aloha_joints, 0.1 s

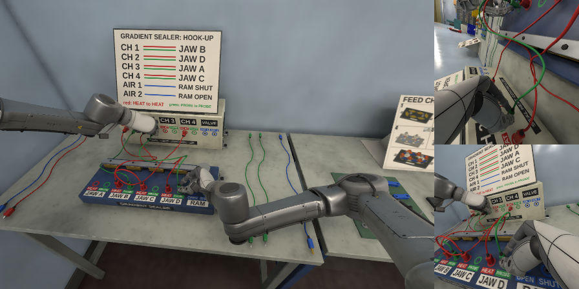R joints 54 33 -88 124 -7 -66 143, 500 120 75, 9 77 -64, 99 -10 1, 0, tips 17 40 133, 17 61 135, 7 48 68, -11 46 60. L joints 90 64 -121 83 -3 20 35, 759 281 104, 65 7 -76, 10 98 17, 0, tips 17 -38 134, 19 -60 135, 7 -48 67, -11 -47 60. Torso joints 737. Base. Head 0 41. Camera 139 1 583, 75 0 -66, 0 -100 0
[1.562, 1.125, -2.109, 1.446, -0.050, 0.343, 0.604, 0.00, 0.017, -0.038, 0.134, 0.019, -0.060, 0.135, 0.007, -0.048, 0.067, -0.011, -0.047, 0.060, 0.934, 0.573, -1.530, 2.166, -0.120, -1.146, 2.502, 0.00, 0.017, 0.040, 0.133, 0.017, 0.061, 0.135, 0.007, 0.048, 0.068, -0.011, 0.046, 0.060, 0.737, 0.000, 0.000, 0.000, -0.001, 0.721]

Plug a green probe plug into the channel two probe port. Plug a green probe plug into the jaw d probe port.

[1.558, 1.108, -2.107, 1.420, -0.043, 0.351, 0.603, 0.00, 0.022, -0.058, 0.127, 0.021, -0.040, 0.126, 0.007, -0.048, 0.067, -0.011, -0.047, 0.060, 0.923, 0.568, -1.533, 2.150, -0.130, -1.135, 2.501, 0.00, 0.022, 0.078, 0.114, 0.026, 0.024, 0.113, 0.007, 0.048, 0.068, -0.011, 0.045, 0.060, 0.737, 0.000, 0.000, 0.000, -0.002, 0.721]
